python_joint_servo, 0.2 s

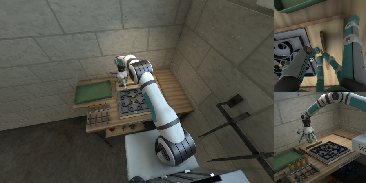R joints -15 62 59 1 62 79, 722 187 87, -5 0 -100, 44 -90 -2, 12, tips 0 -13 147, 103 -33 137, 9 12 146, -9 12 147, -102 -33 138. Torso joints 777. Base. Camera 17 175 854, 59 -11 -80, -18 -98 0
arm.servo_j([-0.269, 1.081, 1.030, 0.017, 1.077, 1.376])
arm.gripper.move(0.012)
arm.move_thumb(0.000, -0.013, 0.147)
arm.move_index(0.103, -0.033, 0.137)
arm.move_middle(0.009, 0.012, 0.146)
arm.move_ring(-0.009, 0.012, 0.147)
arm.move_little(-0.102, -0.033, 0.138)
torso.move(0.777)
base.move(0.000, 0.000, 0.000)

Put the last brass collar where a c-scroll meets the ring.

arm.servo_j([-0.277, 0.948, 1.278, 0.007, 0.956, 1.086])
arm.gripper.move(0.000)
arm.move_thumb(0.000, -0.009, 0.145)
arm.move_index(0.107, -0.034, 0.134)
arm.move_middle(0.007, 0.011, 0.145)
arm.move_ring(-0.006, 0.007, 0.145)
